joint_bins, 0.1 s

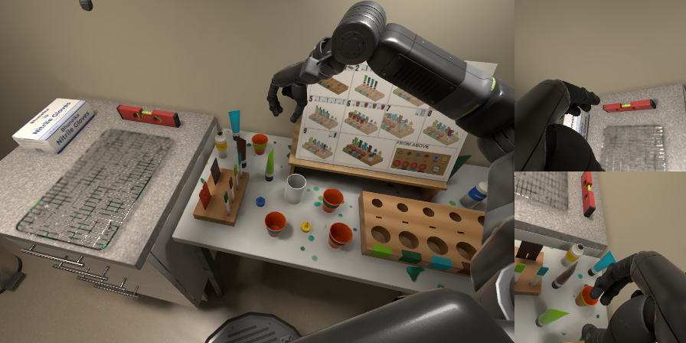R joints 77 58 -62 108 79 -71 15, 490 -224 276, 1 1 -100, 84 54 1, 29, tips 15 24 124, 23 68 125, 7 69 125, -10 40 66, -21 39 60. L joints 106 12 -54 62 56 -105 38, 582 91 513, 0 0 -100, -100 0 0, 96, tips 15 12 123, 21 -106 124, 4 -106 125, -13 -107 122, -28 -104 102. Torso joints 351. Base. Head -17 50. Camera 70 -24 619, 61 -19 -77, -29 -96 0

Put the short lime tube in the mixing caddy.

120 125 126 122 129 138 113 53 128 128 128 128 129 128 128 129 128 128 128 128 128 128 128 128 128 128 128 128 128 128 255 128 128 128 128 128 128 128 128 128 128 128 128 128 128 128 128 128 128 128 128 128
